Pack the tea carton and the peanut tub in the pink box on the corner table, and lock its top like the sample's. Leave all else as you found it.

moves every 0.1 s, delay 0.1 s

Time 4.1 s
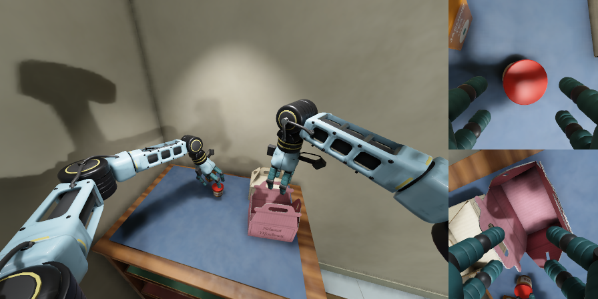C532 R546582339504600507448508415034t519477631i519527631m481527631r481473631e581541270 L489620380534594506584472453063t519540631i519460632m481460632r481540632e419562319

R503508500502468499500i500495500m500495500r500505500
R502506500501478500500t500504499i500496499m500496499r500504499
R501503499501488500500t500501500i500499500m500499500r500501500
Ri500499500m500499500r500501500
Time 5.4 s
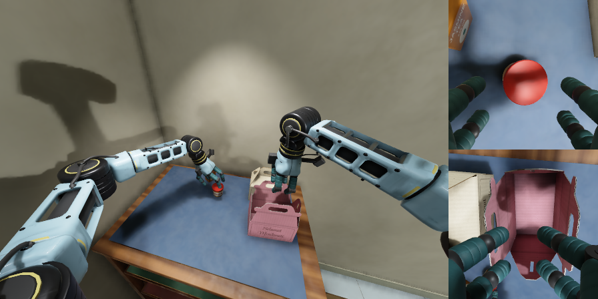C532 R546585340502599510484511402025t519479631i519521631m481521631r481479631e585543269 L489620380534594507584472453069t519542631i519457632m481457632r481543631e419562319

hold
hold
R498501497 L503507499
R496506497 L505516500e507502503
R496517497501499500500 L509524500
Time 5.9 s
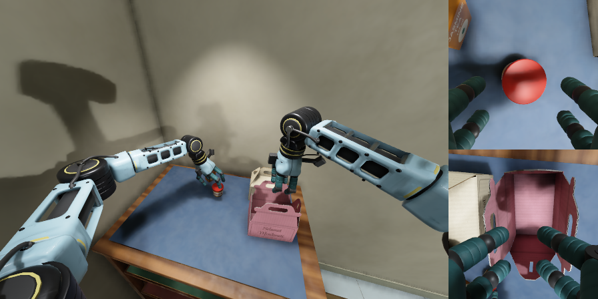C531 R546585339502599510484511402025t519479631i519521631m481521631r481479631e585543269 L489620380534594507584472453069t519542631i519457632m481457632r481543631e419562319

R498530499502499500500 L510527500t500496500i500504500m500504500r500496500
R500540500504500500500 L509523500
R501546500505500499500t500498500i500502500m500502500r500498500 L507517500t500495500i500510500m500510500r500490500
R501546500508500499500 L504510499t500496500i500504500m500504500r500496500
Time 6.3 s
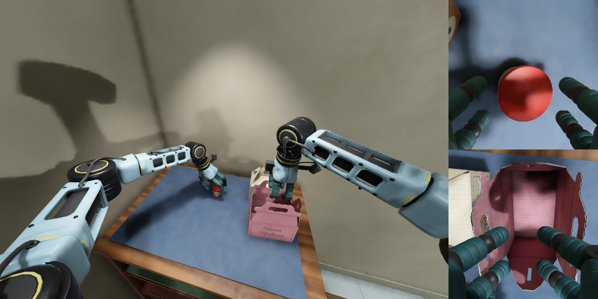C531 R545593339502599512484512402025t519479631i519521631m481521631r481479631e586547269 L492628380534594506584472453064t519540631i519460632m481460632r481540631e422564321

R500543500510500499500t500494500i500506500m500506500r500494500 L503506499t500490500i500509500m500509500r500491500
R500535500511500499500t500493500i500507500m500507500r500493500 L502503499t500488500i500512500m500512500r500488500
R500527500510500499500 L502502499t500488500i500512500m500512500r500488500
R501518498508500499500t500489500i500513500m500512500r500488500 Lt500498499i500503499m500503499r500497499
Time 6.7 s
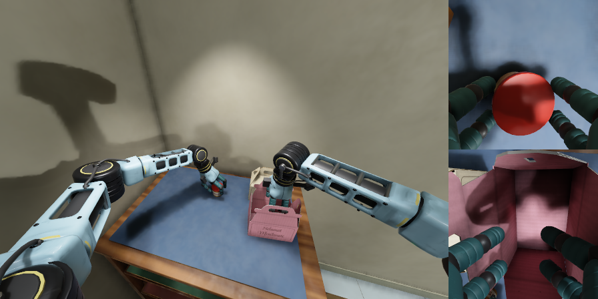C531 R545607340504598522484522404035t519474631i519525631m481525631r481475631e590553268 L493631381534594506584472453046t519531632i519469632m481469632r481531632e423565321

R500511495506500499500t500495500i500508500m500506500r500494500 Lt500496498i500506498m500506498r500496498
R500506493t500484500i500519499m500515500r500485500 Lt500495498i500507498m500507498
R500503493t500492500i500511499m500505500r500495500 Lt500495499i500506499m500506499r500497499
R500501496t500480499i500522498m500515500r500485500
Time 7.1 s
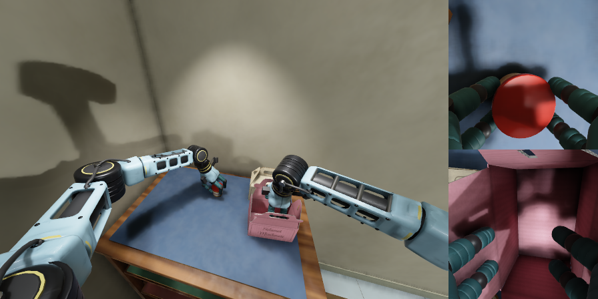C531 R545612340505596529485529406056t519464631i519536631m481535631r481465631e593555266 L493632381534594507584472453042t519530631i519471631m481471631r481526631e423565321

R500500499t500488499i500513499m500506500r500494500
R497499501500501500500t500480498i500519498m500512500r500487500
R492500501500502500500i500516498m500507500r500493500
R485500499500505500500t500482497i500519497m500509500r500491500
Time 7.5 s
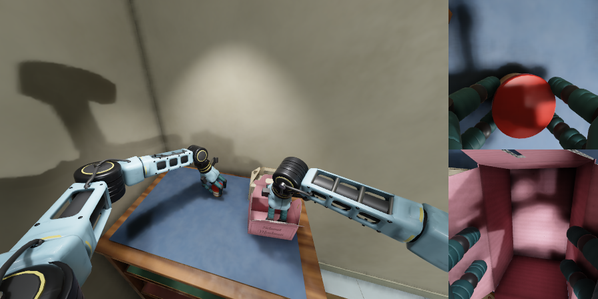C531 R545612339505596529485530406082t519451631i519549631m481546631r481454631e593555266 L493632381534594507584473453042t519530631i519471631m481471631r481526631e423565321

R477500497500507500500t500487497i500518496m500508500r500493500
R469500496500509500500
R464500494500511500500t500495499i500510497m500505499r500495499
R460500493500512500500t500499500i500506498
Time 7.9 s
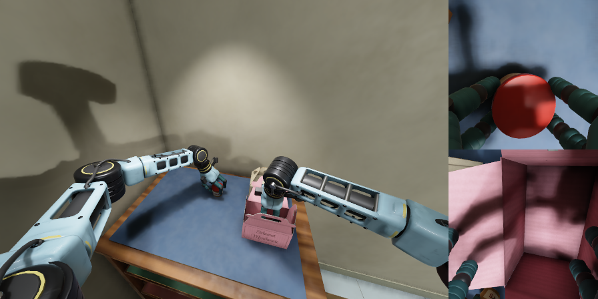C531 R539612339507596528478529407112t519433628i519566629m481556632r481444632e588555269 L493632381534594507584473453042t519530631i519471631m481471631r481526631e423565321

R458500492500512501500t500499501m500504500r500496500
R458499492501512501500t500501502i500502500m500503500r500497500
R459499492501512501500m500504500r500496500
R463499493500511500500t500502502i500501501
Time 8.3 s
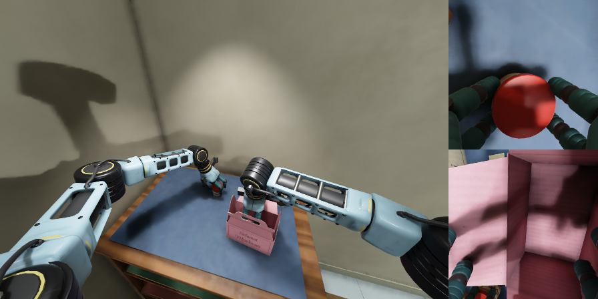C531 R526612337511596527466529411112t519431629i519569628m481560631r481440631e579555273 L493632381534594507584473453042t519530631i519471631m481471631r481526631e424565321

R468500494500510500500t500501501i500501501m500504500r500496500
R476500496500508500500t500501501
R483500497t500502501i500499501m500501500r500499500
R491500497500503501500i500498501m500499500r500501500
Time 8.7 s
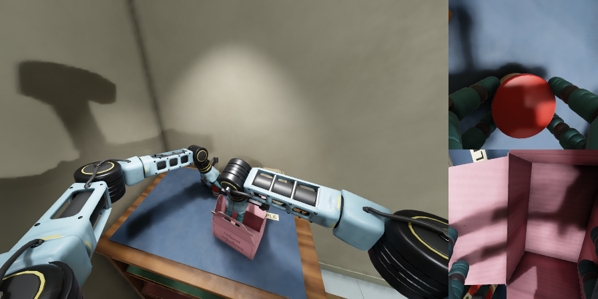C531 R515612336514595526456530415112t519432630i519569630m481565631r481436631e569555276 L493632381534594507584473453042t519530631i519471631m481471631r481526631e424565321

R495500496t500506502i500491503m500493502r500507502
R497500495t500508503i500488504m500490503r500510503
R497499494500500500500t500507502
R498499494i500493502m500494501r500506501
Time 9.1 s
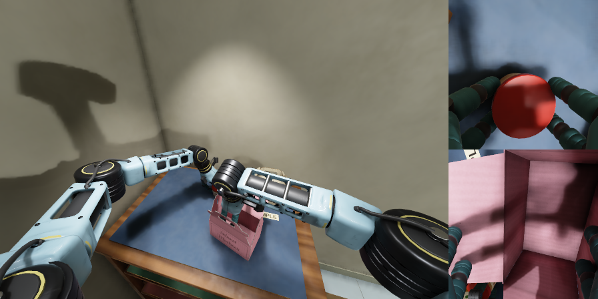C531 R512612335514596526453529417106t519438633i519561633m481558633r481442633e566555276 L493632381534594507584473453042t519530631i519471631m481471631r481526631e424565321

R498499494i500496501r500504501
R500500497t500502500i500497500m500497500r500503500
R501500499
R503500502499500501500t500502500i500498500r500502500
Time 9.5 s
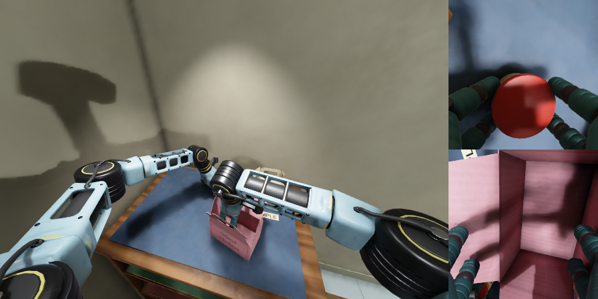C531 R511612334515595526453530417098t519441633i519556634m481553634r481447634e566555276 L493632381534594507584472453042t519530631i519471631m481471631r481526631e424565321

R503500503498500501500t500502500i500498500m500499500r500502500
R503499503498500502500m500498500
R502498502498500502500
Rt500501500i500499500r500502500
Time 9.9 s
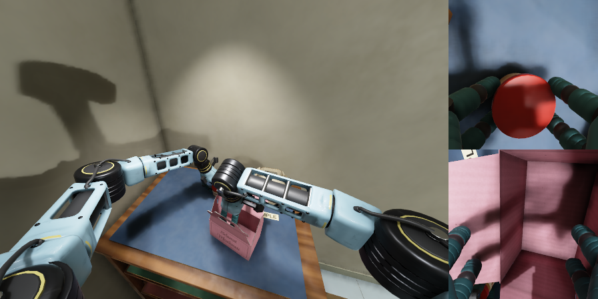C531 R512612335514596524453528416094t519443633i519553634m481552634r481449634e566555276 L493632381534594507584473453042t519530631i519471631m481471631r481526631e424565321

Rt500501500i500499500m500499500
Rt500501500
Rt500501500i500499500m500499500
Rt500501500
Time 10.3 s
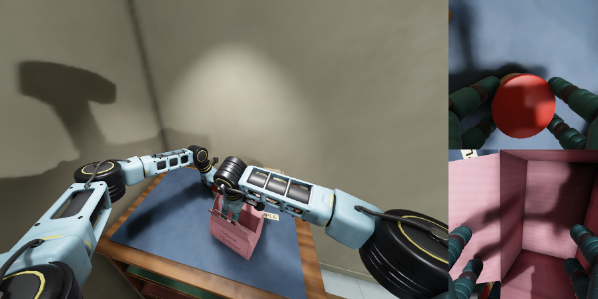C531 R512612335513596523453526416091t519444633i519552634m481550634r481450634e566555276 L493632381534594507584473453042t519530631i519471631m481471631r481526631e424565321

Ri500499499r500501499
Ri500499499m500499499
Rt500501499i500499499r500501499
R501494499499500500500t500502500i500498500m500498500r500501500 L498494498
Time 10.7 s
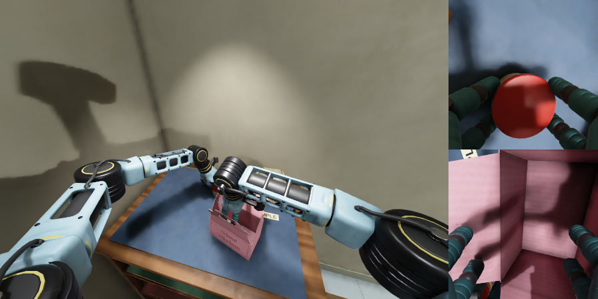C531 R512612335513596523453526416089t519445633i519551633m481548634r481451633e566555276 L493632381534594507584473453042t519530631i519471631m481471631r481526631e424565321

R500484498t500503500i500498500m500498500r500502500 L495484497
R500472498498500501500t500503500i500497500m500497500r500503500 L490470496i501506498m501506498
R500461497497500501500m500498499 L486456495
R500452497496500502500t500502499i500497499m500498499r500503499 L487444491
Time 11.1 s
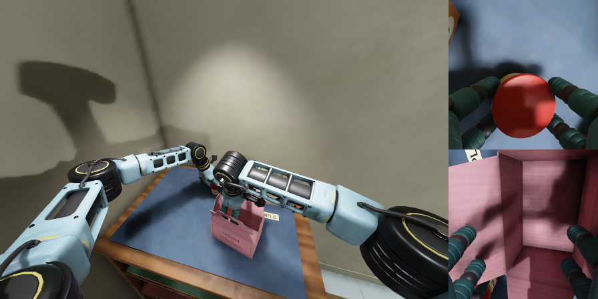C532 R512607335512597522453525415084t519449633i519548633m481546633r481453633e566554276 L491626380534594507584472453042t519530631i519471631m481471631r481526631e422564320

R500445497495500503500t500502499i500497499m500498499r500503499 L494435486
R506442494495500503500t500497499i500506498m500508498r500492498 L503428479e490477496
R517442490496500503500r500491499 L511423474e495476497
R535448485498500503500 L516420470e499476499
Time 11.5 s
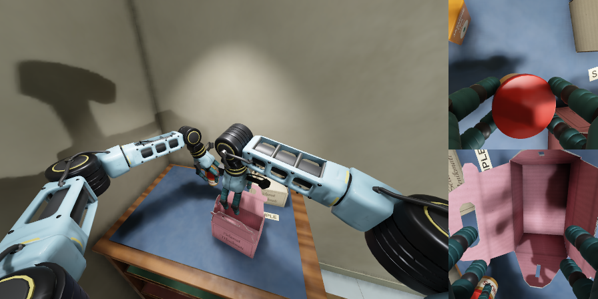C532 R513590334509598517452519414084t519449632i519549632m481548632r481452632e565547275 L489606376535594507584472453042t519530631i519471631m481471630r481526631e417558318

R554459480 L519421467e504476501
R569472477501500501500 L524429460
R577484475502500501500m500501500e568497472 L531444449
R579496474e569498464 L537463438
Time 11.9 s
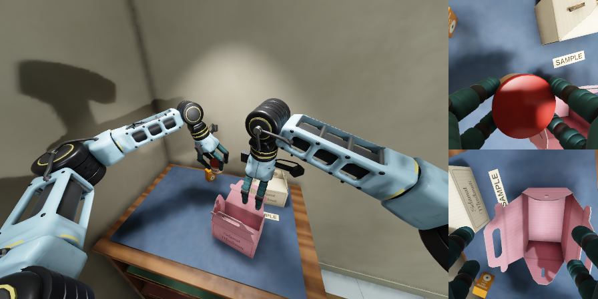C531 R529577329507598517452518414090t519447631i519553631m481553631r481447631e579541271 L495582366534594507584473453042t519530631i519471631m481472630r481526631e416550318

R578508473502500500500e566503459 L541482429
R572517474501500500500 L541497429
R563524478501500500500 L538506434
R550525483501500500500 L531510446
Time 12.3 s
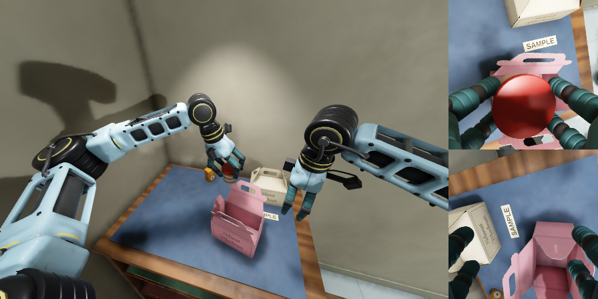C531 R553579321506598519452520415090t519447631i519553631m481553631r481447631e600542259 L507576345534594508584473453042t519530631i519471631m481472630r481526631e418546319

R536521488 L523510459
R523514491 L515507473
R511507495500500500500
L503501493
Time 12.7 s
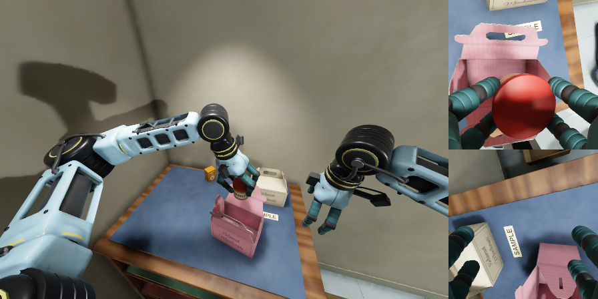C531 R564585317505598520452521415090t519447631i519553631m481553631r481447631e610547250 L515579332534594507584473453042t519530631i519471631m481472630r481526631e422546321

hold
hold
hold
L502509496
L504521495
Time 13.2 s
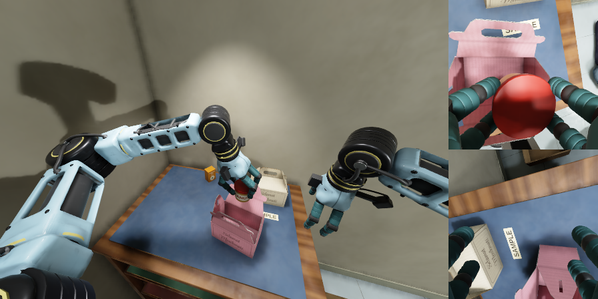C531 R565586317505598520452520415090t519447631i519553631m481553631r481447631e611547249 L515580331534594507584472453042t519530631i519471631m481472630r481526631e422546321

L505536495
L505547497e499513501
L504553498e499515501
L504556498
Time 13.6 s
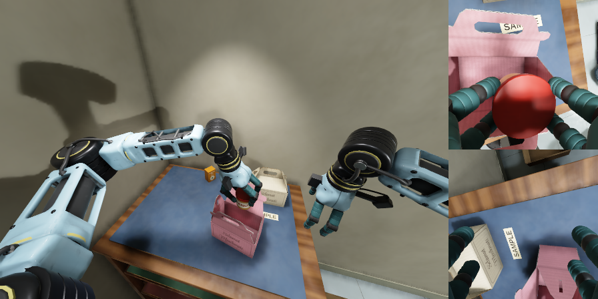C531 R565585317505598520452520415090t519447631i519553631m481553631r481447631e611547249 L517589330534594507584473453042t519530631i519471631m481472630r481526631e423549322

L504556498
L504557498
L504556498
L503554498
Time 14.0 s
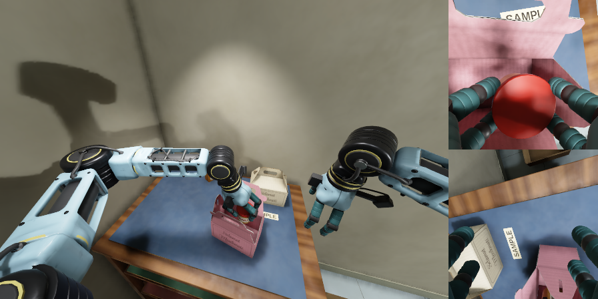C531 R565585317505598520452520415090t519447631i519553631m481553631r481447631e611547249 L518607330534594506584473453042t519530631i519471631m481472630r481526631e423555322

L503546498
L502537499
L502529499
L501523499t499494499i501506499m501505499r501498500
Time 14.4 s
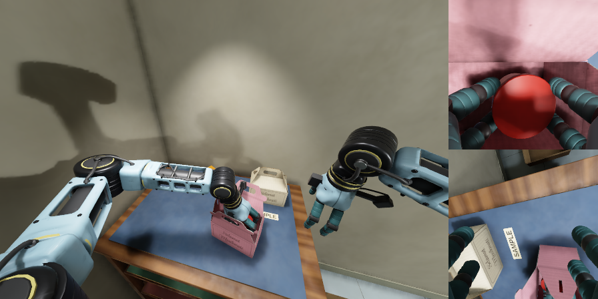C531 R565585317505598520452520415090t519447631i519553631m481553631r481447631e611547249 L519623330534594506584472453042t519530631i519471631m481472630r481526631e425561322

L501518499e504504501
L500512499t500496499i501504499m501504499
L500506499t500499500i500501500m500502500r500499500
Lt500501500i500499500m500499500r500501500
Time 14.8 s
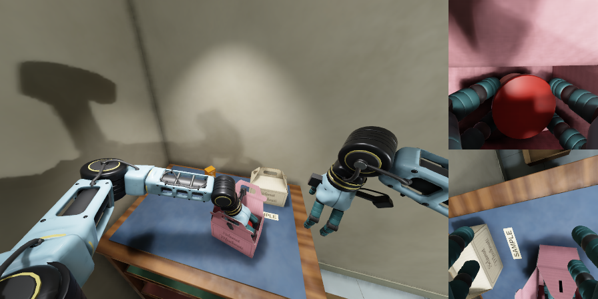C531 R565585317505598520452520415090t519447631i519553631m481553631r481447631e611547249 L520630330534594506584472453042t518530631i519471631m481471630r481526631e426564323

Lt500503500i500497500m500497500r500503500
Lt500505500i500495500m500495500r500506500
Lt500506500i500494500m500494500r500510500
Lt500503500r500507500
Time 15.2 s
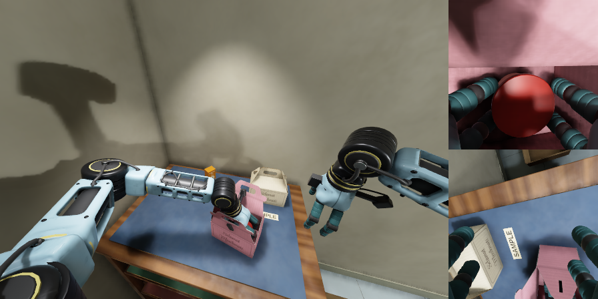C531 R565586317505598520452520415090t519447631i519553631m481553631r481447631e611547249 L520631330534594507584472453048t519533631i519468631m481468631r481529631e426564323

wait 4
L499499499
hold
hold
hold
L499489499
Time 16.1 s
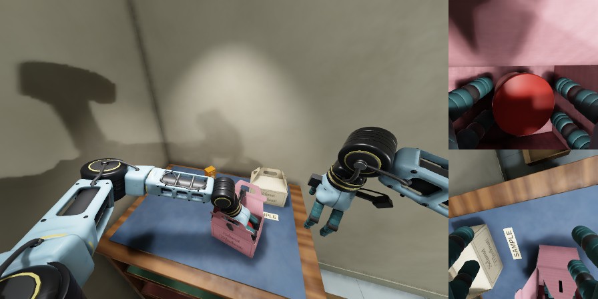C531 R565586317505598520452520415090t519447631i519553631m481553631r481447631e611547249 L520631330534594507584472453056t519536631i519464631m481464631r481536631e426564323

L498478499
L497467499
L497461499
L497457499
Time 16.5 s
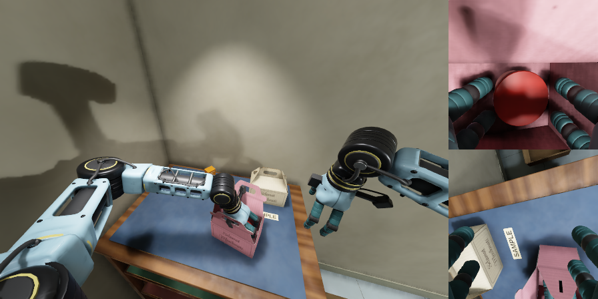C531 R565586317505598520452520415090t519447631i519553631m481553631r481447631e611547249 L519625330534594507584472454056t519536631i519464631m481464631r481536631e425562322

L497452500
Re500500500 L496444500e496478499
L496435499
L495429499
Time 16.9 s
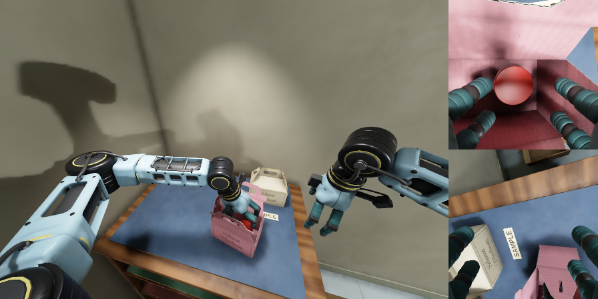C531 R565586317505598520452520415090t519447631i519553631m481553631r481447631e611547249 L518611330534594507584472453056t519536631i519464631m481464631r481536631e423557322

L493427501t500501500i500499500m500499500r500501500
L488433515501502503500
L482442531502505505500
L474457552504508509500r500501500
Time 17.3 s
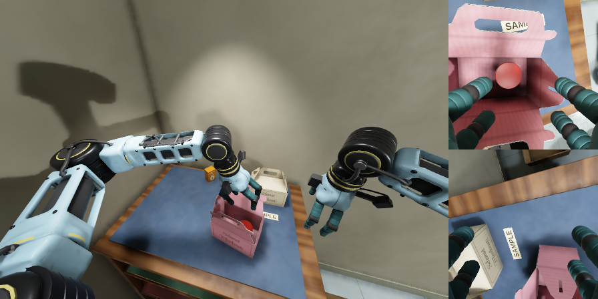C531 R565586317505598520452520415090t519447631i519553631m481553631r481447631e611547249 L516588331534594507584473453057t519537631i519464631m481464631r481536631e422549321

L468470566505510511500e507487501
L464482576506511512500
L462491579507512513500
L462498580508512513500
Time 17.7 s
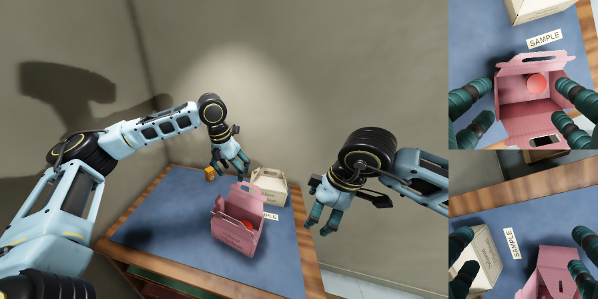C531 R565586317505598520452520415090t519447631i519553631m481553631r481447631e611547249 L505576354524597508580485442057t519537631i519463631m481463631r481537631e424544321

L463507579508512513500
L465524574509512513500
L468542567510513513500
L472559558511513512500e513515506
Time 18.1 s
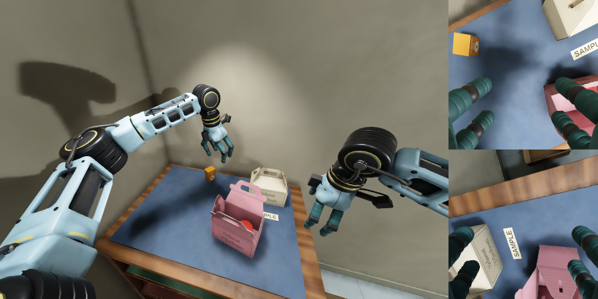C531 R565586317505598520452520415090t519447631i519553631m481553631r481447631e611547249 L494579379513598513572500431057t519537631i519463631m481463631r481537631e431545324

L475568550512513511500
L478568543511511510500
L481562536510510509500
L486549527508508507500
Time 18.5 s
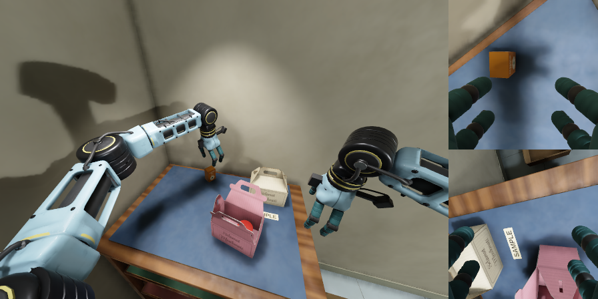C531 R565585317505598520452520415090t519447631i519553631m481553631r481447631e611547249 L487597394504598521563514423057t519537631i519463631m481463631r481537631e433550325

L490535519506506506500
R501499498 L494520511
L497510504
hold
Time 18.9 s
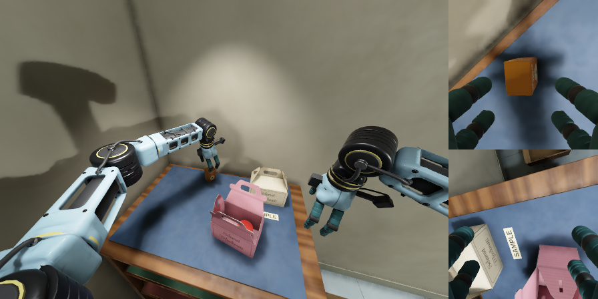C531 R565585317505598520452520415090t519447631i519553631m481553631r481447631e611547249 L483610401500596527556523420057t519537631i519463631m481463631r481537631e435555326

hold
hold
R500500499 L500508501501495500500
L500516504501492500500
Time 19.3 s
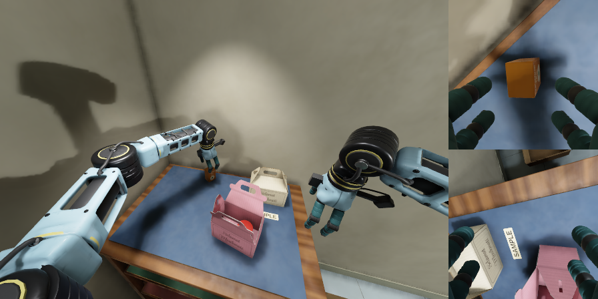C531 R565585317505598520452520415090t519447631i519553631m481553631r481447631e611547249 L482611402499596528555524420057t519537631i519463631m481463631r481537631e435555326

L500527507500492500500
L500532509i500501500m500501500r500499500
L500529507t500496500i500506500m500506500r500494500
L499523505t500495500i500505500m500505500r500495500
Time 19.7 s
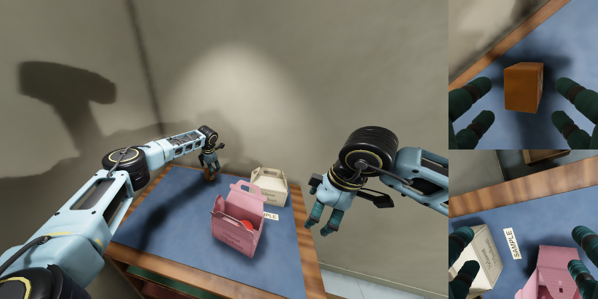C531 R565585317505598520452520415090t519447631i519553631m481553631r481447631e611547249 L482620405497596528561524425057t519537631i519464631m481464631r481536631e439558326

L499514502t500495500
L499508501t500497500i500505500m500505500r500495500
L500505500t500496500
L500503500t500488500i500512500m500512500r500489500
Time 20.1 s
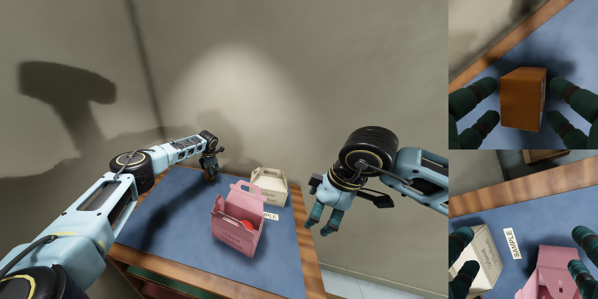C531 R565585317505598520452520415090t519447631i519553631m481553631r481447631e611547249 L482625406497596528561524425046t519531631i519469631m481469631r481531631e442561326

Lt500496500i500504500m500504500r500495500
Lt500496499i500508499m500507499r500492499
Li500507498m500506498r500494498
hold
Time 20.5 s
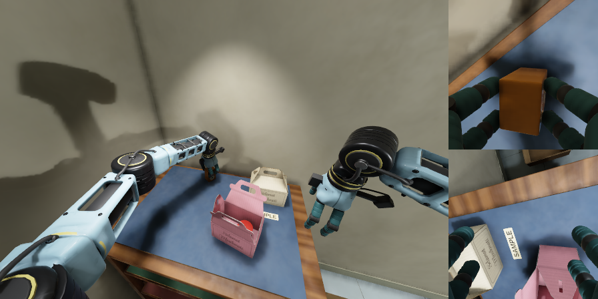C531 R565585317505598520452520415090t519447631i519553631m481553631r481447631e611547249 L482625406497596528561524425035t519526631i519474631m481474631r481526631e443562327

Li500505499
Lm500504499
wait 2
L500488495
L501475491e492486500
